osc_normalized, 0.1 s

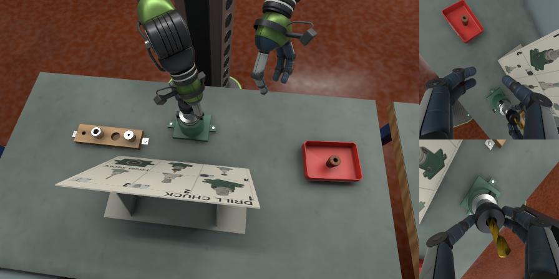R 417 288 158, -8 -19 -98, -39 -90 21, 44, tips 0 -31 145, 12 30 147, -12 30 147. L 318 477 273, 30 32 -90, 94 -25 23, 45, tips 0 32 145, 12 -30 146, -12 -30 146. Base. Camera 681 542 762, -31 -22 -93, -52 85 -3

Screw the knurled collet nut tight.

[-0.006, 0.001, 0.002, 0.002, 0.001, 0.083, 0.23, 0.000, -0.011, 0.002, 0.000, 0.009, 0.001, 0.000, 0.008, 0.001, 0.000, 0.000, 0.000, 0.000, 0.000, 0.000, 0.29, 0.000, 0.000, 0.000, 0.000, 0.000, 0.000, 0.000, 0.000, 0.000, 0.000, 0.000, 0.000]
